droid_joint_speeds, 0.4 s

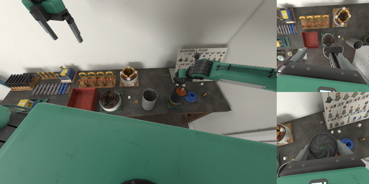R joints 91 52 -107 123 50 -66 -104, 569 -202 262, 51 6 -86, 12 -99 0, 95. L joints -16 121 30 114 122 -88 36, 460 385 525, 0 0 -100, 0 -100 0, 110. Torso joints 755. Base. Camera 121 13 749, 49 9 -86, 18 -98 0

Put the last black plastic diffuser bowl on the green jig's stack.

[-0.01, 0.31, -0.02, 0.38, -0.11, -0.13, 0.12, 0.22, -0.01, 0.00, 0.00, -0.01, 0.00, 0.00, -0.01, 0.00, 0.000, 0.000, 0.000, 0.000]
